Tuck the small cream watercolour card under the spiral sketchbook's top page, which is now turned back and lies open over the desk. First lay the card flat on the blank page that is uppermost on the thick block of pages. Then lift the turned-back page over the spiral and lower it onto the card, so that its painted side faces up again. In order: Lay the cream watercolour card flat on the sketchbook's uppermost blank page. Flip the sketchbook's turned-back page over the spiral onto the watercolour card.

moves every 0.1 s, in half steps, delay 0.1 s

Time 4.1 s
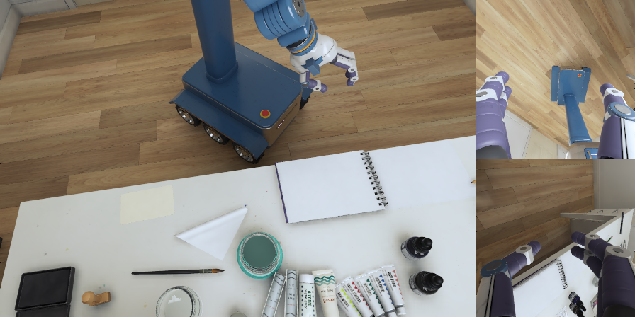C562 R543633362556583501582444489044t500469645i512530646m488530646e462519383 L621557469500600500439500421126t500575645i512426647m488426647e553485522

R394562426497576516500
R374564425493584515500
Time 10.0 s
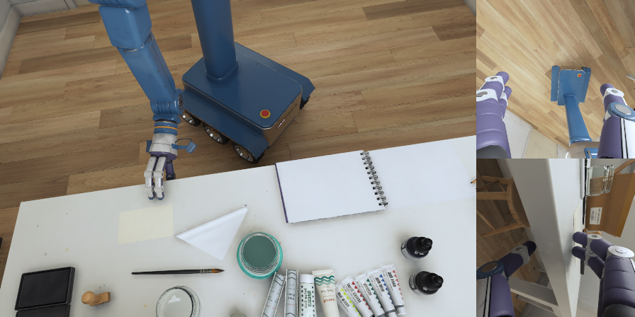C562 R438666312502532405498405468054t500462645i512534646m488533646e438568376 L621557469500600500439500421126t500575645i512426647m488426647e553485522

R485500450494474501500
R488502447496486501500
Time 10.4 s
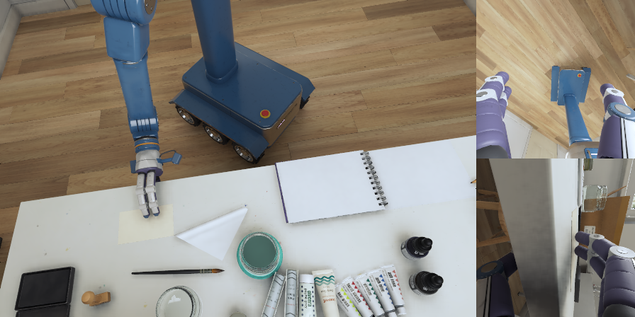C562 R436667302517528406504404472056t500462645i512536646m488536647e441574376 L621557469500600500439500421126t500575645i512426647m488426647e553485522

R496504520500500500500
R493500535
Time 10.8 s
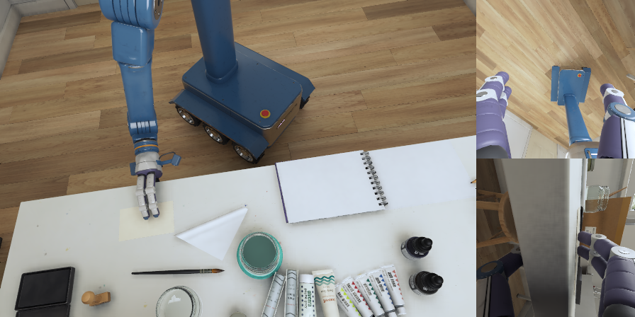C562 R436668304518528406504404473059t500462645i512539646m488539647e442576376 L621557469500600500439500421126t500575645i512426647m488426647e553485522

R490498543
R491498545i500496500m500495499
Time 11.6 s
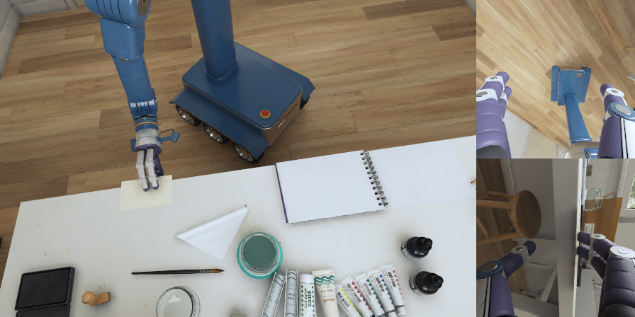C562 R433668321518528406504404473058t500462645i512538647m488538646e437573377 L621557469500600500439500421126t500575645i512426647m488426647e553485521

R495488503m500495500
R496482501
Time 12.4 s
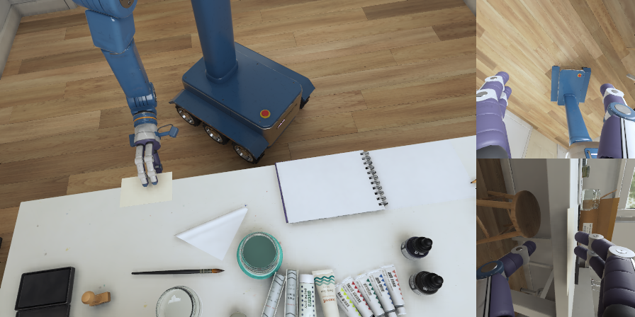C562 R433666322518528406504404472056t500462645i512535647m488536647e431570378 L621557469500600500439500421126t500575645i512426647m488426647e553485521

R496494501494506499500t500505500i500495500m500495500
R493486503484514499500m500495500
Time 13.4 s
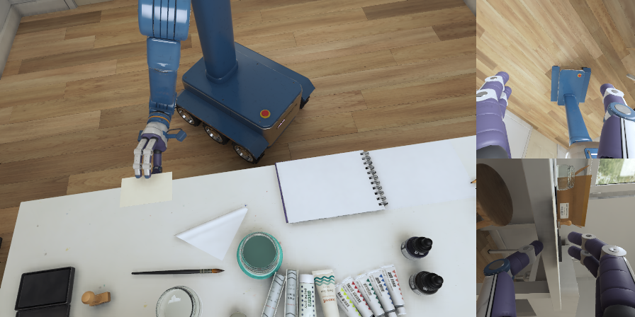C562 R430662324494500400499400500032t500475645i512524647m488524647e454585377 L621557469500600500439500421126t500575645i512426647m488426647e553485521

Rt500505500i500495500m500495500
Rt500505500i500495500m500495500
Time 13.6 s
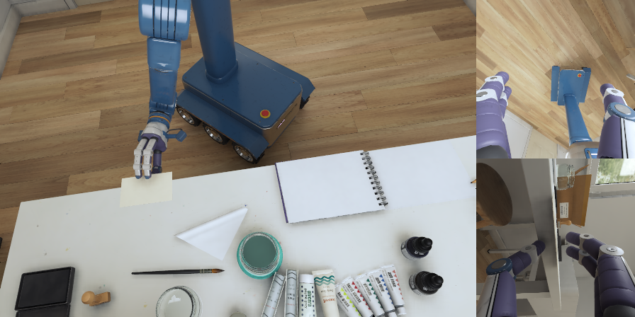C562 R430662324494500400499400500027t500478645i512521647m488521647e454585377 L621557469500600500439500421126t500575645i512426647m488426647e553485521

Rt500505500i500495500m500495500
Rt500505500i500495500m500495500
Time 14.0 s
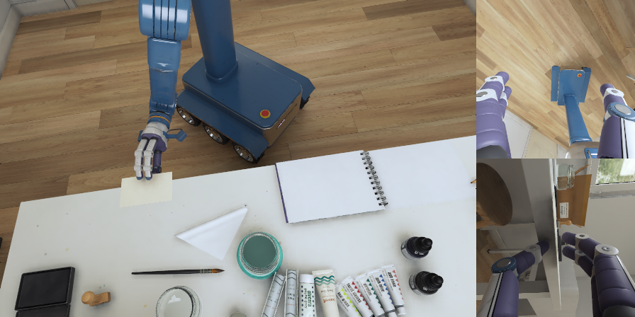C562 R430662324494500400499400500015t500484645i512515647m488516647e454585377 L621557469500600500439500421126t500575645i512426647m488426647e553485521

Rt500505500i500494500m500495500
Rt500505500i500494500m500495500
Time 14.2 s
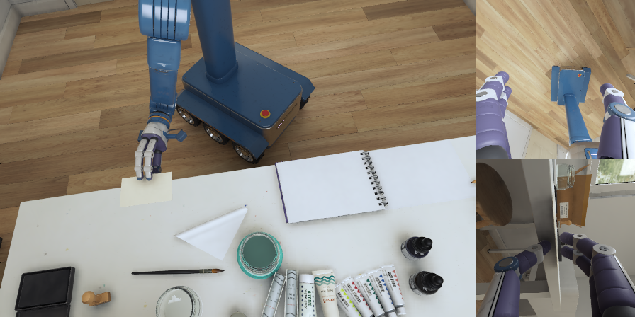C562 R430662324494500400499400500009t500486645i512512647m488513647e454585377 L621557469500600500439500421126t500575645i512426647m488426647e553485521

Rt500505500i500494500m500495500
Rt500505500i500494500m500495500
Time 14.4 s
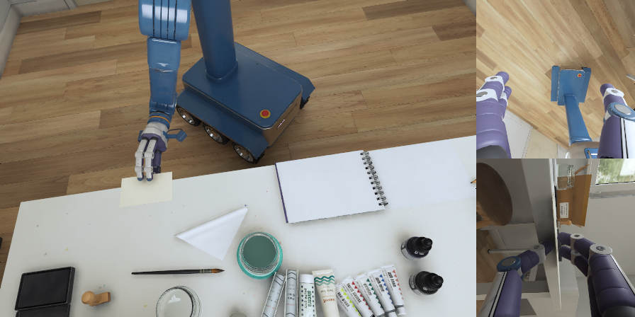C562 R430662324494500400499400500003t500489645i512509647m488510647e454585377 L621557469500600500439500421126t500575645i512426647m488426647e553485521

Rt500505500m500495500
Rt500502499i500497498m500498499
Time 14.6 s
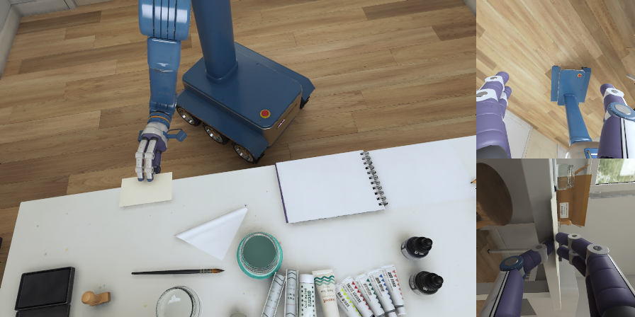C562 R430662324494500400499400500000t500492646i512507648m488508647e454585377 L621557469500600500439500421126t500575645i512426647m488426647e553485522

Rt500505497i500494497m500496498
Rt500509494i500491495m500493496
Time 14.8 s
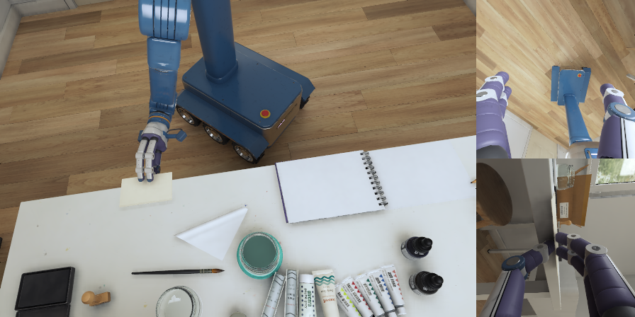C562 R430662324494500400499400500000t500492646i512507647m488507647e454585377 L621557469500600500439500421126t500575645i512426647m488426647e553485522

hold
Rt500510496i500490496m500493497
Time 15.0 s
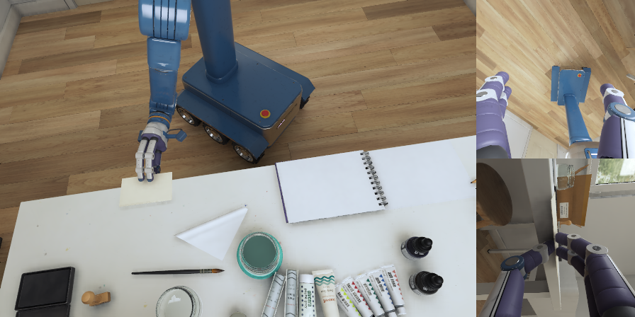C562 R430662324494500400499400500000t500493645i512506647m488506646e454585377 L621557469500600500439500421126t500575645i512426647m488426647e553485522

Ri500491496
R502484500
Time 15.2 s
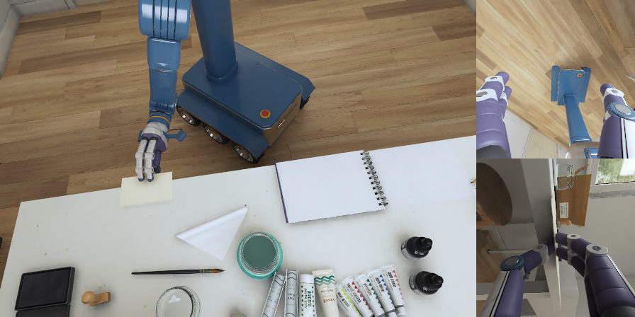C562 R430662324494500400499400500000t500493645i512506647m488506646e454585377 L621557469500600500439500421126t500575645i512426647m488426647e553485522

R507456497500500502500
R527444497
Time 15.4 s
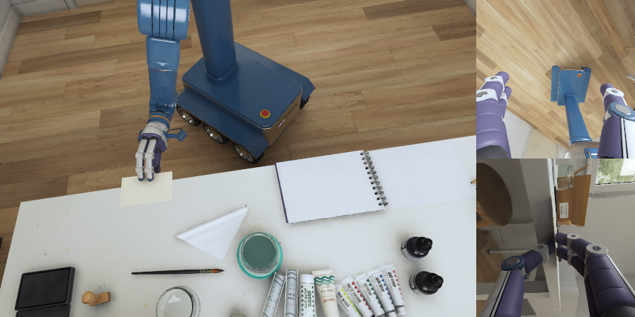C562 R431659323494500400499400500000t500493645i512506647m488507646e451579376 L621557469500600500439500421126t500575645i512426647m488426647e553485521

R556452503
R580470509
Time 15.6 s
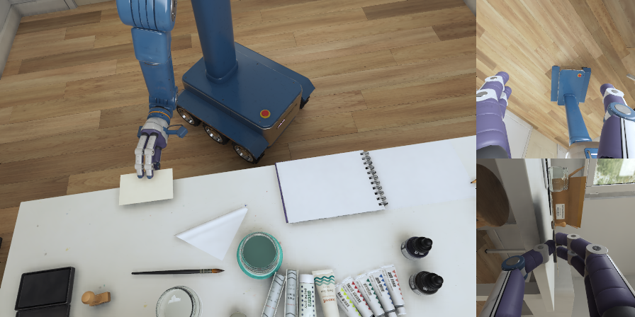C562 R435653323494500400500400500000t500493645i512506647m488507646e448573374 L621557469500600500439500421126t500575645i512426647m488426647e553485521

R597484513
R608494513500498500500
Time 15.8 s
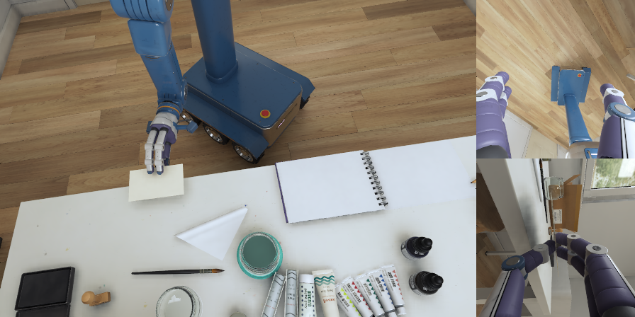C562 R445651324494500400500400500000t500493645i512506647m488507646e455571374 L620557469500600500439500421126t500575645i512426647m488426647e553485521

R607498515
R607496517
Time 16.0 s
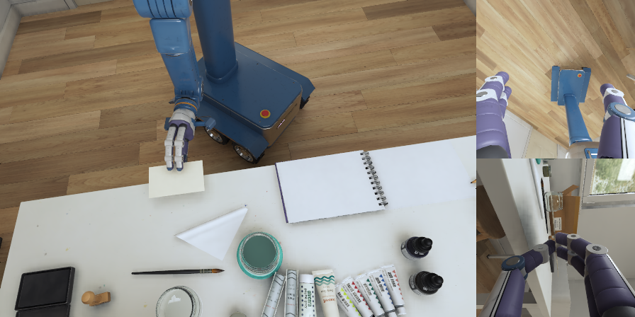C562 R457651325494501400500400499000t500493645i512506647m488507646e467571374 L621557469500600500439500421126t500575645i512426647m488426647e553485521

R605496516
R607496515
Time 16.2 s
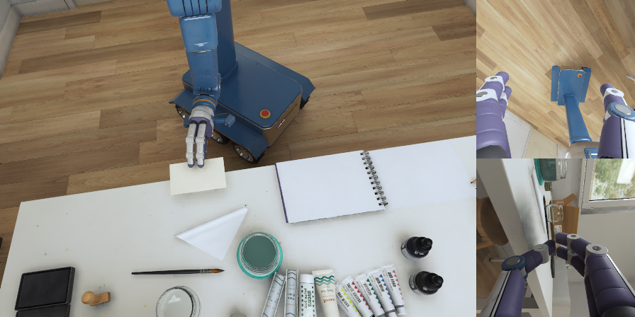C562 R469651327494501400500400499000t500493645i512506647m488507646e479570377 L621557469500600500439500421126t500575645i512426647m488426647e553485521

R607498515
R607498515
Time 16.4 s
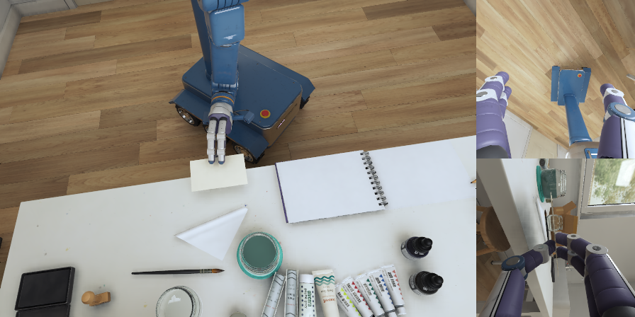C562 R482650329495500400500400500000t500493645i512506647m488507646e491570381 L621557469500600500439500421126t500575645i512426647m488426647e553485522

R605498514502498498500
R605498516
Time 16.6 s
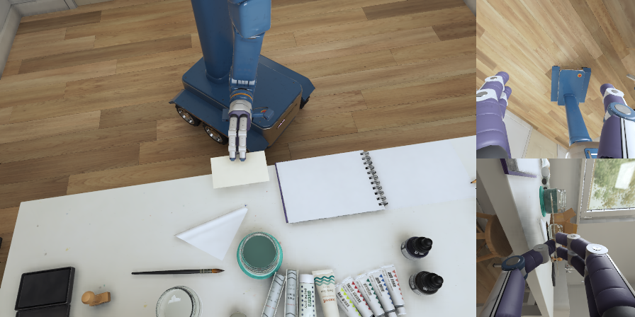C562 R494651330495501400500400500000t500493645i512506647m488507646e501569386 L621557469500600500439500421126t500575645i512426647m488426647e553485521

R605498516
R607500517
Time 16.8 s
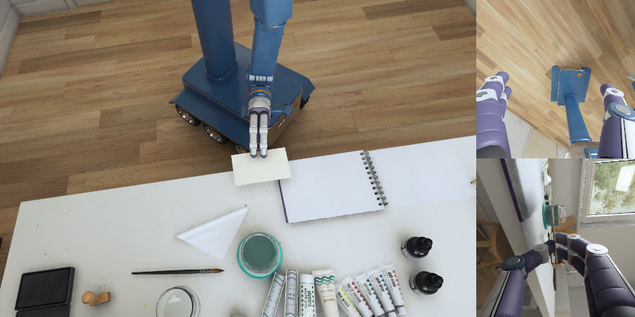C562 R506651332495501400499400499000t500493645i512506647m488507646e510568393 L621557469500600500439500421126t500575645i512426647m488426647e553485521

R605504516
R596510519
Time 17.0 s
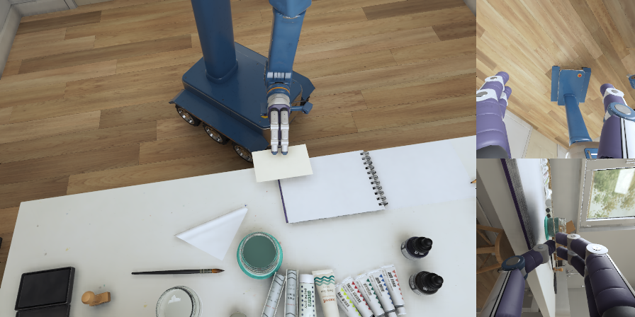C562 R518651334495501400499400499000t500493645i512506647m488507646e516569399 L621557469500600500439500421126t500575645i512426647m488426647e553485521

R582516518
R555520513
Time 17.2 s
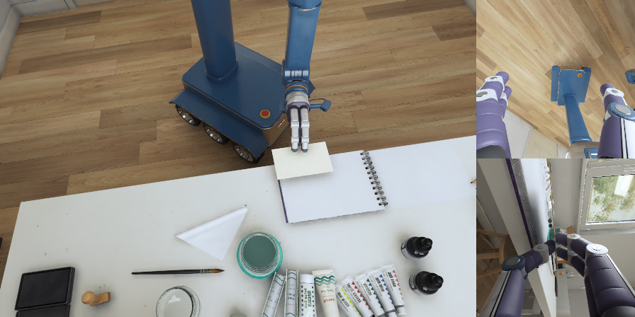C562 R529653335495501400499400499000t500493645i512506647m488507646e520572404 L621557469500600500439500421126t500575645i512426647m488426647e553485521

R521524506
R502522502
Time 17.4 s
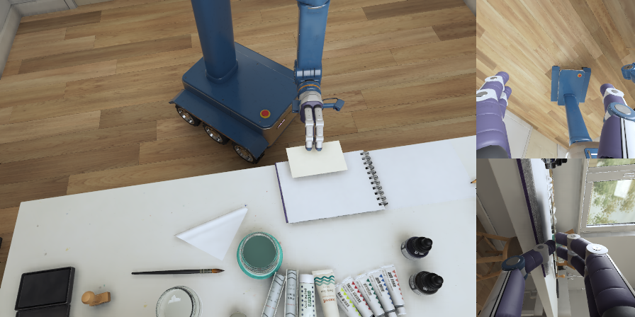C562 R534655336495501400499400499000t500493645i512506647m488507646e521575406 L621557469500600500439500421126t500575645i512426647m488426647e553485522

hold
R496500501
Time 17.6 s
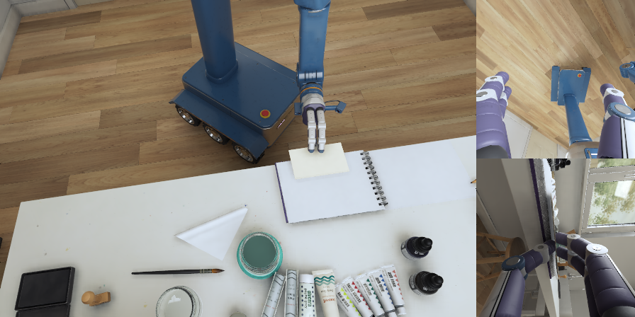C562 R534658336495501400499400499000t500493645i512506647m488507646e521577407 L621557469500600500439500421126t500575645i512426647m488426647e553485522

hold
hold
hold
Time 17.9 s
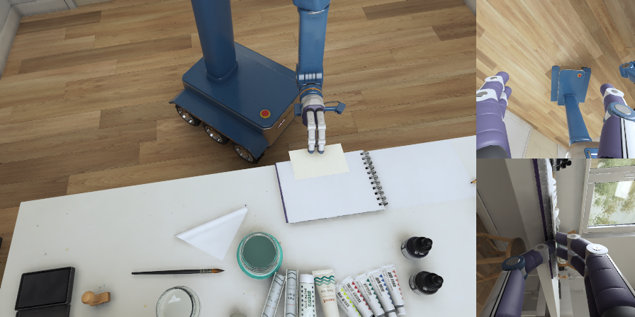C562 R534658336495501400499400499000t500493645i512506647m488507646e521577406 L621557469500600500439500421126t500575645i512426647m488426647e553485522

hold
R496498501
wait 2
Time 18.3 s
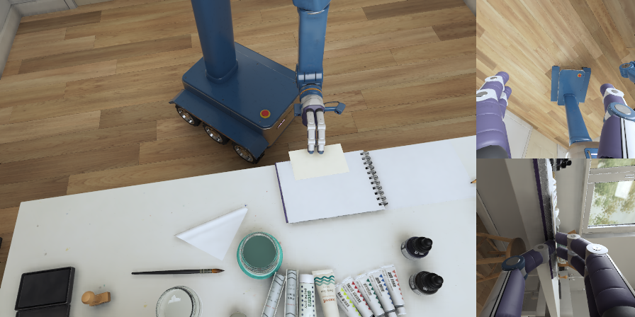C562 R534658336495501400499400499000t500493645i512506647m488507646e521577406 L621557469500600500439500421126t500575645i512426647m488426647e553485522

Rt500507497i500493497m500494498
Rt500502499i500498499m500498499
Rt500499500i500501500m500501500
Rt500497500i500503500m500503500
Rt500495500i500505500m500505500
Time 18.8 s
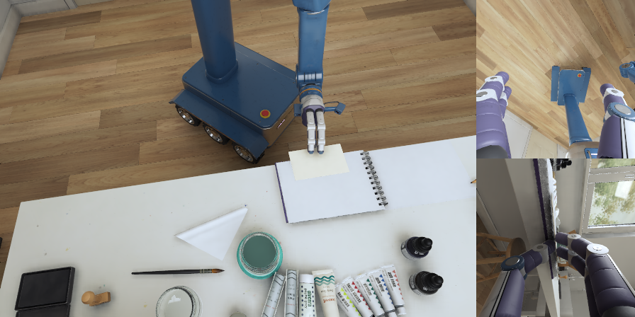C562 R534658336495501400499400499000t500491645i512508647m488508647e521577406 L621557469500600500439500421126t500575645i512426647m488426647e553485522

Rt500482500i500518500m500517500
Rt500472500i500527500m500527500
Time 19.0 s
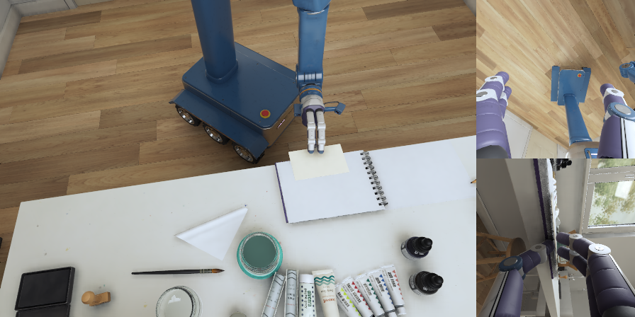C562 R534658336495501400499400499009t500486645i512513647m488513647e521577406 L621557469500600500439500421126t500575645i512426647m488426647e553485522

Rt500477500m500523500
hold
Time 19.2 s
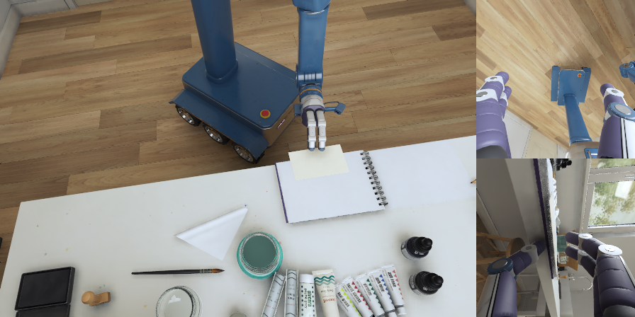C562 R534658336495501400499400499045t500468646i512530647m488530647e521577406 L621557469500600500439500421126t500575645i512426647m488426647e553485522

hold
hold
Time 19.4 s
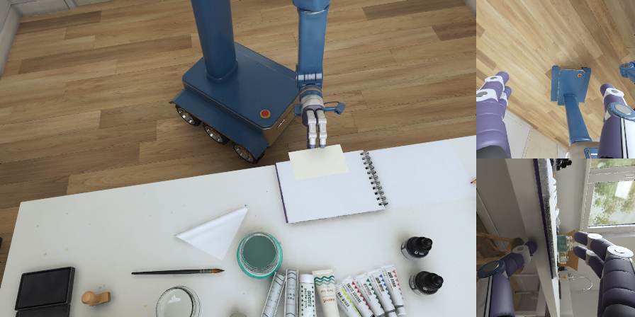C562 R534658336495501400499400499054t500464646i512535647m488535647e521577406 L621557469500600500439500421126t500575645i512426647m488426647e553485522

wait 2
R497498504
R497500504
R495504503504500501500
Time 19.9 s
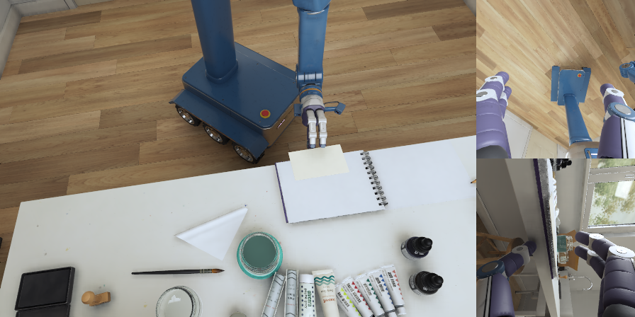C562 R534658336495501400499400499055t500463645i512536647m488536647e521577406 L621557469500600500439500421126t500575645i512426647m488426647e553485522

R496506501510500500500
R498504498516500499500
